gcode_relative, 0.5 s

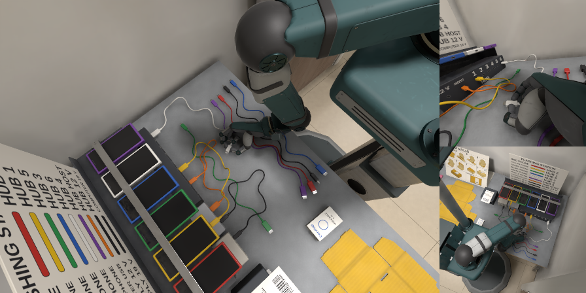R 241 372 0, -16 81 -56, 98 20 2, 2, tips 17 35 106, 18 59 108, 6 45 67. Base. Camera 63 501 719, 27 -16 -95, -62 -78 -5

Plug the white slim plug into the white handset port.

G91 G1 X0.0 Y0.0 Z0.0 A0.0 B0.0 C0.0 S0.4
M100 (thumb) 2.0 17.5 -9.8
M100 (index) 3.9 -15.3 -9.7
M100 (middle) 0.4 0.3 -1.7
